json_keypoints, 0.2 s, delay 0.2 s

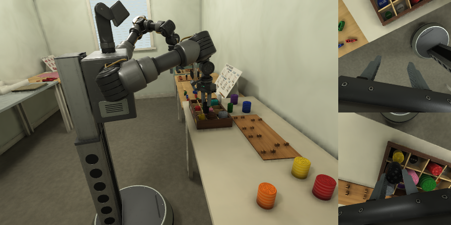R 539 30 154, 0 0 -100, -37 93 0, 35. L 436 361 292, 0 0 -100, -75 -66 0, 62. Base. Camera 136 -952 571, 16 90 -41, 98 -21 -7
{"right": {"points": [539.4, 30.8, 273.9, 549.4, 4.8, 154.0, 529.1, 55.7, 153.8]}, "left": {"points": [435.5, 361.3, 412.4, 405.3, 334.0, 292.3, 466.5, 388.2, 292.5]}, "base": [0.0, 0.0, 0.000]}

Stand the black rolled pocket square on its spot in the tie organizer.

{"right": {"points": [528.3, 104.8, 274.3, 536.9, 81.3, 154.3, 519.6, 129.0, 154.4]}, "left": {"points": [435.4, 361.6, 412.3, 405.2, 334.2, 292.2, 466.4, 388.4, 292.3]}}
